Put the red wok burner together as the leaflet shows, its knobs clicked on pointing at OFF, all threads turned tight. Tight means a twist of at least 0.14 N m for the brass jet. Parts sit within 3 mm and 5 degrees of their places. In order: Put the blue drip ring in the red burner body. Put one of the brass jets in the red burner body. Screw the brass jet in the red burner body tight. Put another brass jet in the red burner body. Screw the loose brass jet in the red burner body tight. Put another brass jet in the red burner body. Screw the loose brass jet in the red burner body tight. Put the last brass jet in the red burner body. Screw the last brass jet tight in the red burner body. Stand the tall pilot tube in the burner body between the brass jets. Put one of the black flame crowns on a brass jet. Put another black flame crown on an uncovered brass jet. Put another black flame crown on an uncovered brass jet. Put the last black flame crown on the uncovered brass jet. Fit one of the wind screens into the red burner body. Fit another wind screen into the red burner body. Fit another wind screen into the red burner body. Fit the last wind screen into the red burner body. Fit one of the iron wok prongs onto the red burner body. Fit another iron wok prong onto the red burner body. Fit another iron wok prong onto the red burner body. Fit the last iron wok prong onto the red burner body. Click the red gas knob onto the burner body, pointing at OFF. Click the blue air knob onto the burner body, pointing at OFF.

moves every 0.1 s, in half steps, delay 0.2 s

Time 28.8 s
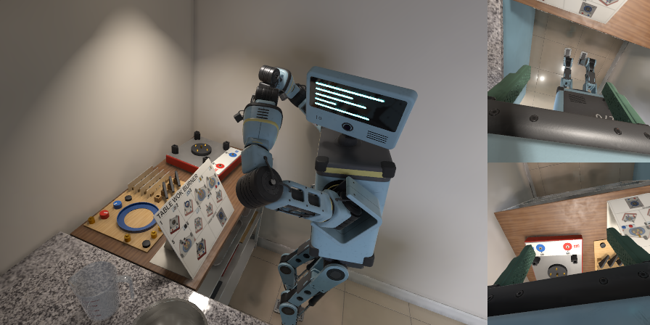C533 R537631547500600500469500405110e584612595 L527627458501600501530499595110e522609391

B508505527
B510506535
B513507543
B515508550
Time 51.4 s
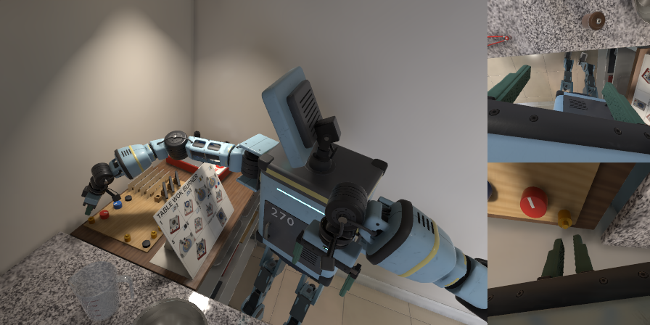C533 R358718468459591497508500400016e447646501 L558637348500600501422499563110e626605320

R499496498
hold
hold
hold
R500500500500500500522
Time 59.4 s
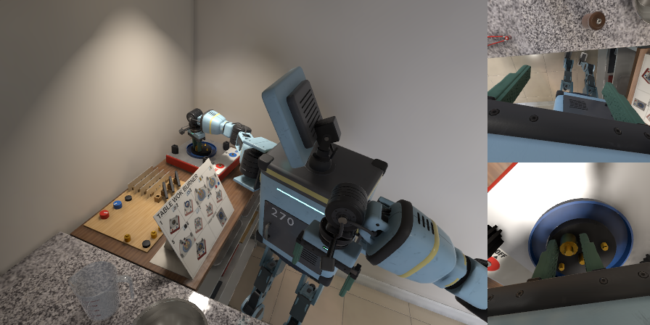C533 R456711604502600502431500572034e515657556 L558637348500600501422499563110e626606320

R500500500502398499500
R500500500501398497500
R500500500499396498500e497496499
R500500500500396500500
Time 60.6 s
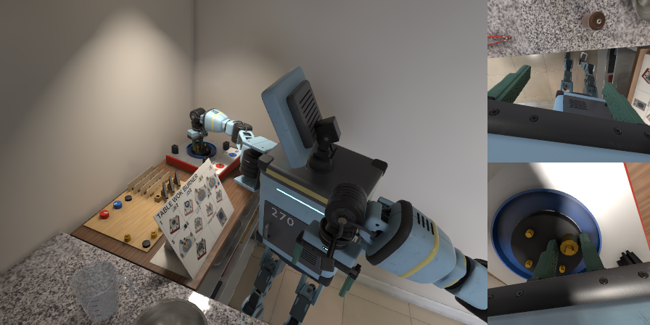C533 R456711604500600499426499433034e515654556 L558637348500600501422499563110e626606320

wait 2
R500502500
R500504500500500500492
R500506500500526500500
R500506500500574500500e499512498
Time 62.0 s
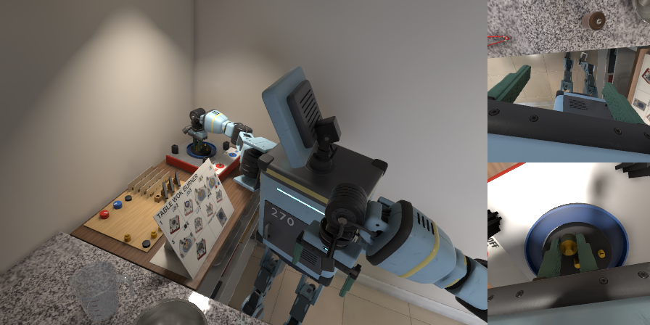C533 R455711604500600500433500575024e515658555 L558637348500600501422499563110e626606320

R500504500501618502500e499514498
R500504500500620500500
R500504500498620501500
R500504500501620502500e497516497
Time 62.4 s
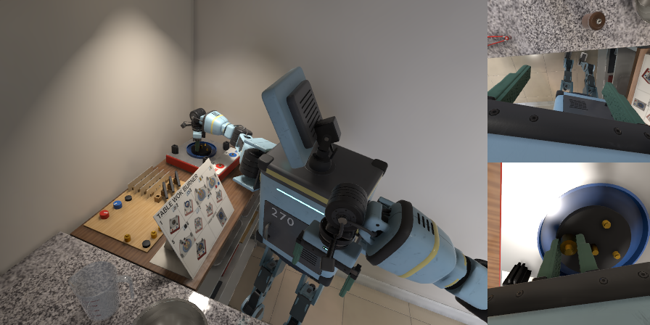C533 R455711604500600500516500599024e514660555 L558637348500600501422499563110e626606320

R500504500500618500500
R500502500498618501500e493518494
R500502500499620503500
R500502500501620502500
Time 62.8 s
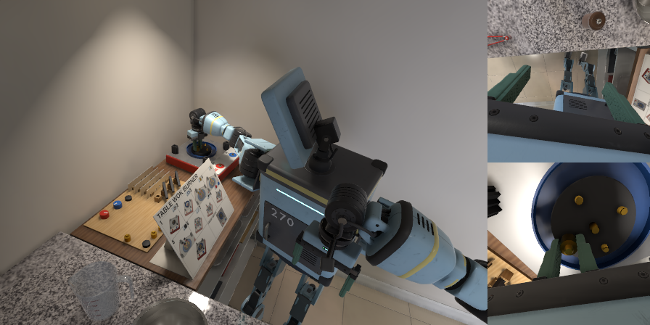C533 R455711604500600501587499550024e513663554 L558637348500600501422499563110e626606320

R500502500499618503500e491518495
R500502500499618503500
R500502500499618503500
R500502500501618502500e491518493
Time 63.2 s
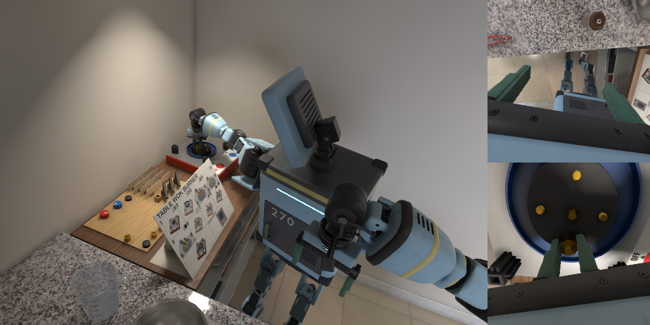C533 R455711604501600500593499464024e512666553 L558637348500600501422499563110e626605320

R500502500501618502500
R500502500499618503500e490520491
R500500500499618503500
R500500500501616502500
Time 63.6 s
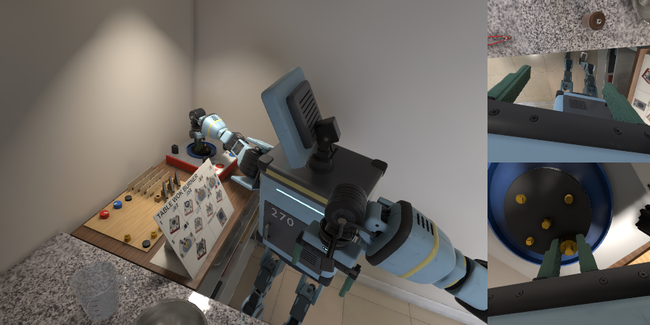C533 R455711604501600500530499404024e509670551 L558637348500600501422499563110e626606320

R500500500500590500500e487516490
R500500500500544500500
R500500500500512500500
hold
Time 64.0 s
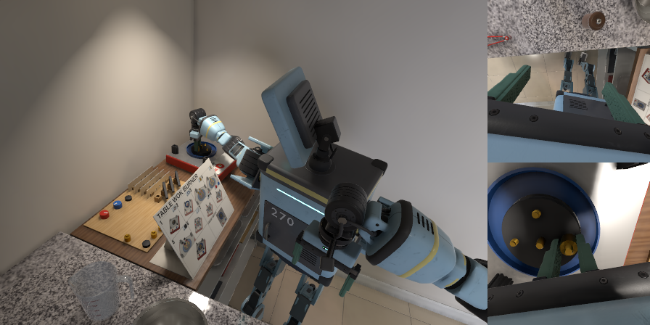C533 R455712604501600500468500405024e507672550 L558637348500600501422499563110e626605320

hold
R500500500500500500510
hold
hold
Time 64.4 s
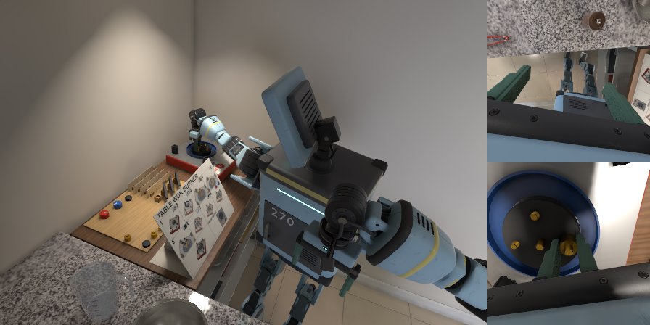C533 R455712604501600500467500406032e507672550 L558637348500600501422499563110e626606320

hold
R500500500500474500500
R500500500500428500500
R500500500500396500500
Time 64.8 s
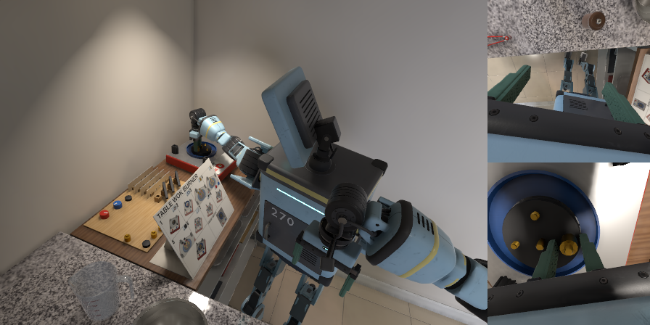C533 R455711604501600500474500403034e507672550 L558637348500600501422499563110e626606320

R500498500500388500500e512484508
R500498500500388500500
R500500500502388499500
R501502502502386499500e509488507
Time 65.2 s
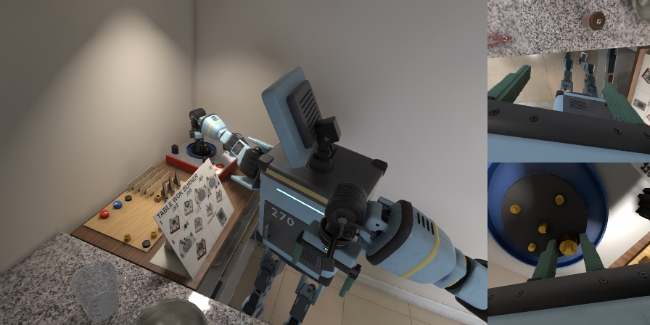C533 R455711604501600500552499415034e510668552 L558637348500600501422499563110e626606320

R500500500500386500500
R500500500500388500500
R500500500502388499500e507488506
R498500501500388500500
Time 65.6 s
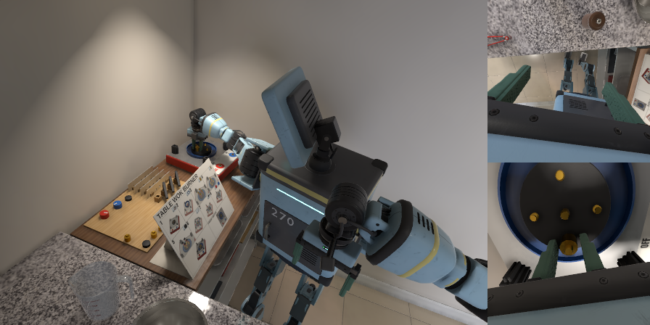C533 R456711604500600500599500484034e513665554 L558637348500600501422499563110e626606320

R500500500500388500500
R500500500500386500500e506490504
R500500500502386499500
R497500499502388499500
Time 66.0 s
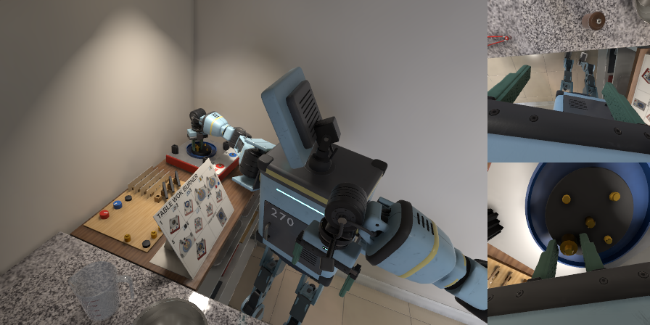C533 R456711604500600500577500564034e514662554 L558637348500600501422499563110e626606320

R500500500502388499500e503490503
R502500499499388498500
R500500500499388498500
R500500500500386500500e501492502
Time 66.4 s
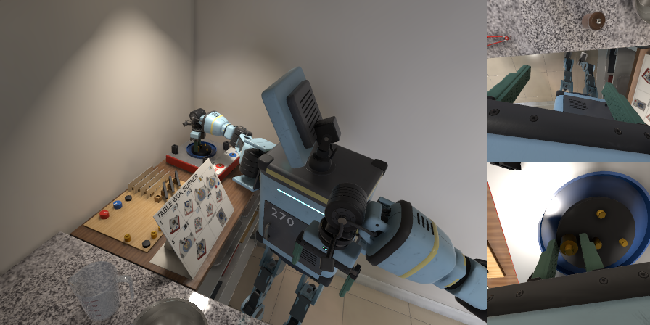C533 R455711604500600500502500600034e515660555 L558637348500600501422499563110e626606320

R500500500500386500500
R500500500500386500500
R500500500500388500500e501492502
R500500500500414500500
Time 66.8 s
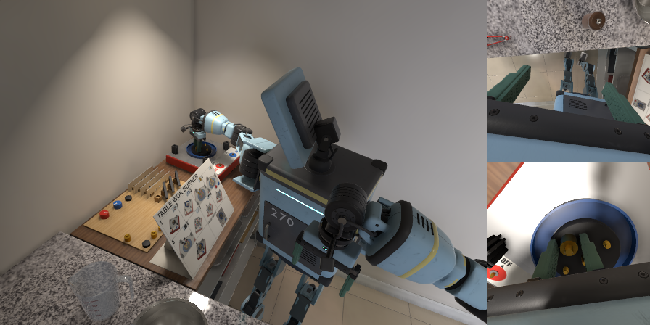C533 R455711604499600500426500567034e515657555 L558637348500600501422499563110e626606320

R500500500500458500500
hold
hold
R500500500500500500482
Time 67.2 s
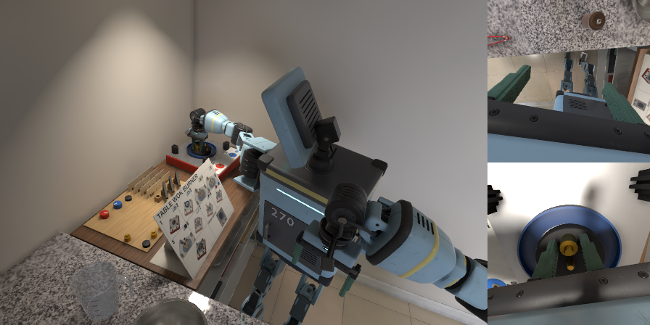C533 R455711604499600499406499533034e515656556 L558637348500600501422499563110e626606320

hold
hold
hold
R500500500500508500500
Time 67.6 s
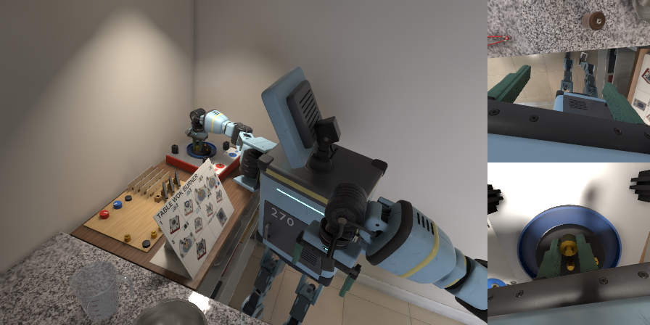C533 R455711604499600499405499533024e515656556 L558637348500600501422499563110e626606320

R500500500500548500492
R500500500500592500500e499510498
R500500500500610500500
R500500500500614500500
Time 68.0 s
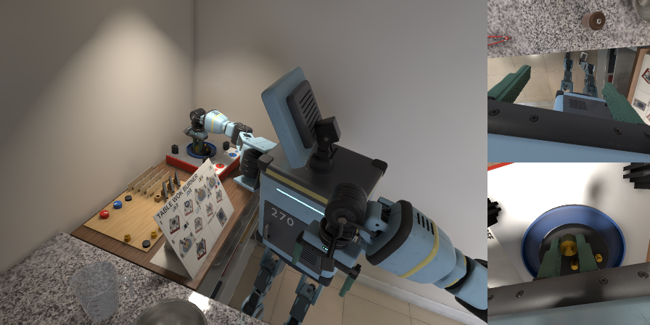C533 R455711604499600500423500564024e515657556 L558637348500600501422499563110e626606320

R500500500500614500500e498514496
R500500500498614501500
R500500500499614503500
R500500500501614502500e499512498
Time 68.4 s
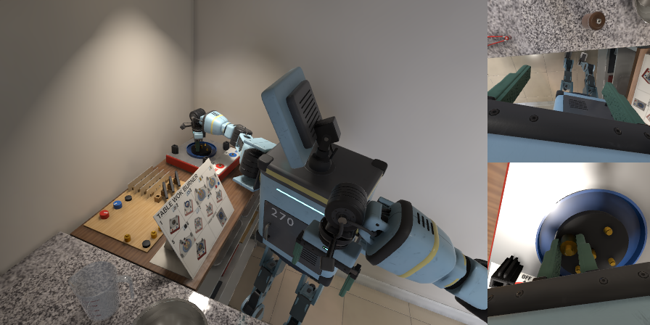C533 R455711604500600500498500600024e514660555 L558637348500600501422499563110e626605320

R500500500500614500500
R500500500498614501500e493516494
R500500500499614503500
R500500500501614502500
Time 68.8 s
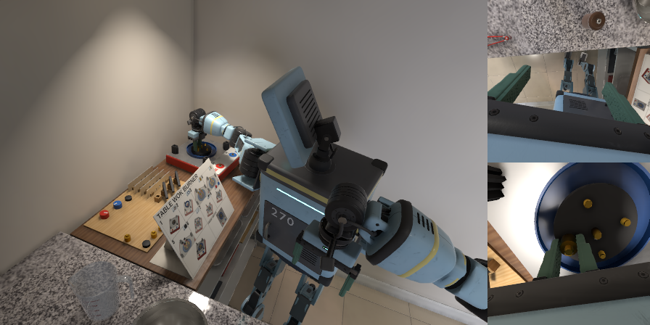C533 R455712604500600501575499567024e514662554 L558637348500600501422499563110e626606320

R500498500499614503500e494514496
R500498500499614503500
R500498500501614502500
R500498500501616502500e491516495
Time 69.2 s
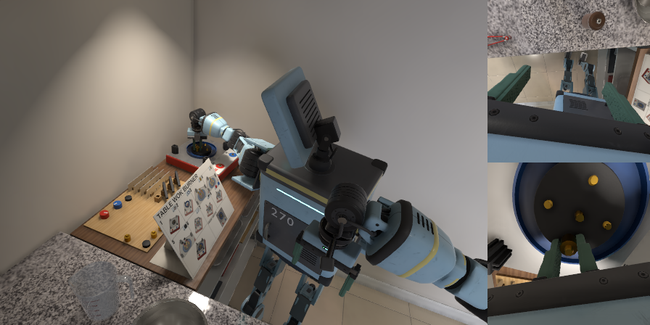C533 R455712604501600500599499487024e512665553 L558637348500600501422499563110e626606320

R500498500499614503500
R500498500499614503500
R500498500501614502500e488518492
R500498500501614502500
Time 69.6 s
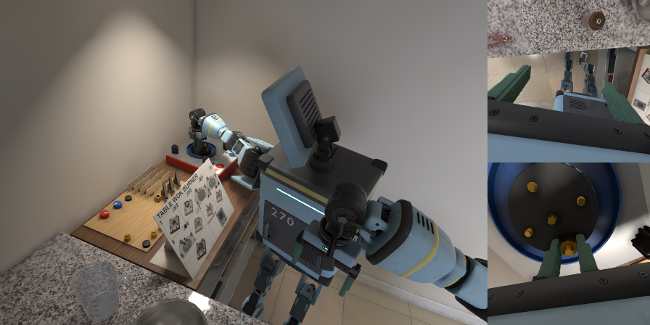C533 R456712604501600500554499416024e510668552 L558637348500600501422499563110e626605320

R500498500501614502500
R500498500501606502500
R500498500501566502500e488512497
R500498500500524500500
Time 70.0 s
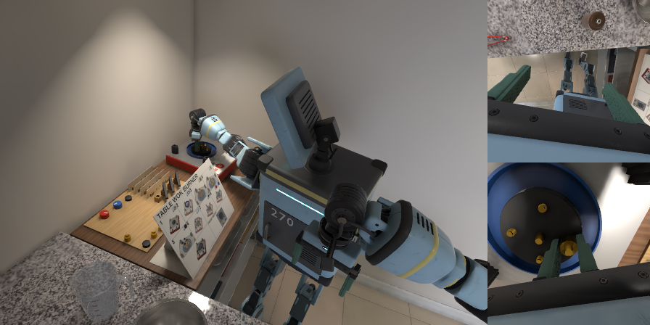C533 R456712604501600499473500404024e508672550 L558637348500600501422499563110e626606320

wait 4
R501496502
hold
hold
R500500500
hold
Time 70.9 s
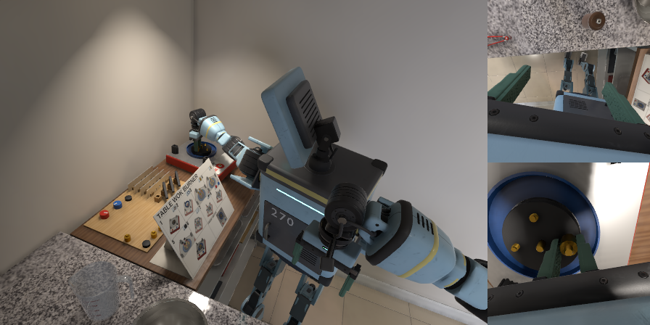C533 R456712604501600499463500407024e507672550 L558637348500600501422499563110e626606320

hold
hold
R500500500500500500510
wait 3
R500500500500482500500
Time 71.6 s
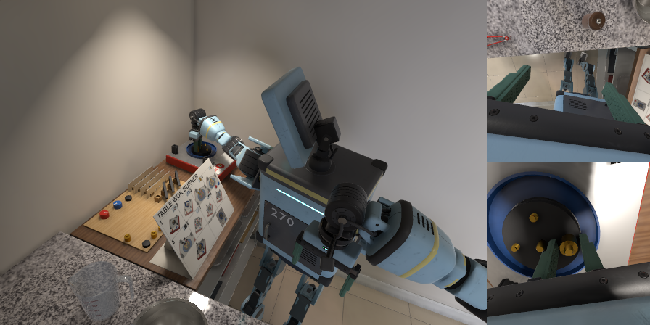C533 R456712604501600499463500407034e507672550 L558637348500600501422499563110e626606320

R501498502500438500500
R501496502500402500500
R501498502500388500500e509486507
R500500500500388500500
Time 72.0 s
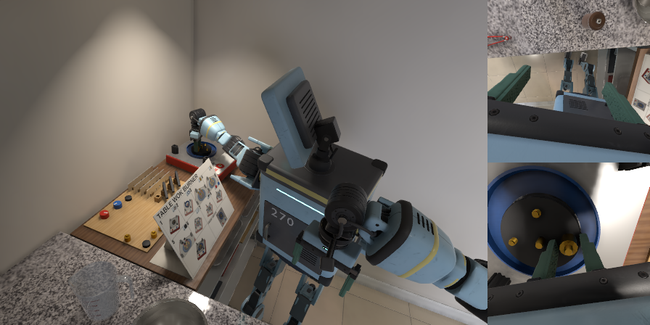C533 R456712604501600499494499400034e509670551 L558637348500600501422499563110e626606320

R500500500502388499500
R500500500502386499500
R500500500500388500500e509488505
R500500500500388500500
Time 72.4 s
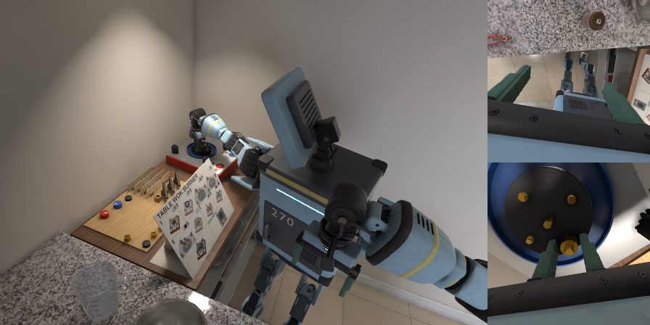C533 R456711604501600500571500430034e511667553 L558637348500600501422499563110e626606320

R500500500500386500500
R500500500500386500500e509488505
R500500500500388500500
R500500500502388499500
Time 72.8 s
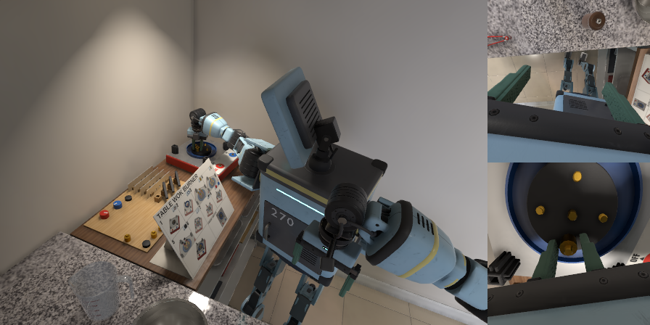C533 R456711604500600500600500508034e513664554 L558637348500600501422499563110e626606320

R500500500502386499500e505490502
R500500500500388500500
R500500500500388500500
R500500500500386500500e503490503
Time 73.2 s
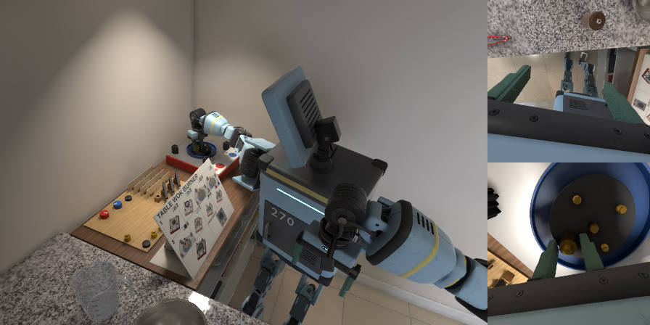C533 R456711604500600501560500580034e514661555 L558637348500600501422499563110e626606320

R500500500500386500500
R500500500502388499500
R500500500502388499500e501492502
R500500500499386498500
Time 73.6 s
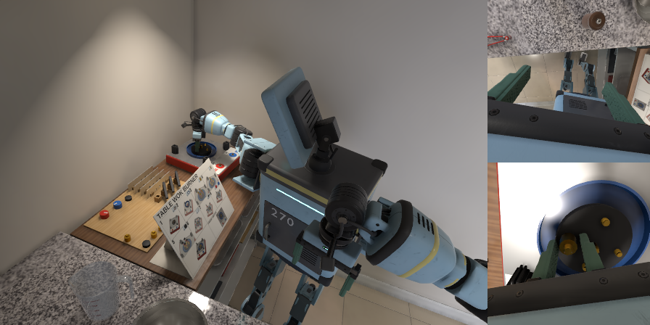C533 R456711604499600500478500598034e515658555 L558637348500600501422499563110e626606320

R500500500499386498500
R500500500500406500500e501496502
R500500500500448500500
hold
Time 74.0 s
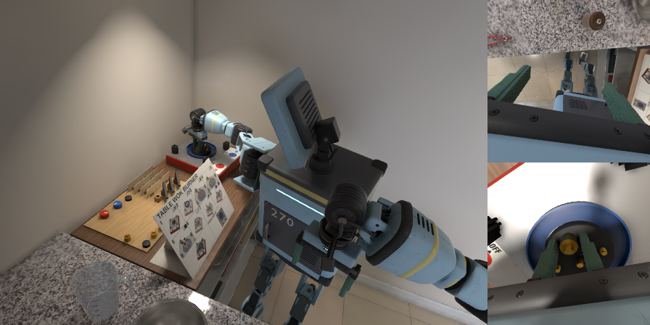C533 R456711604500600500413500549034e515657556 L558637348500600501422499563110e626606320

hold
hold
hold
hold
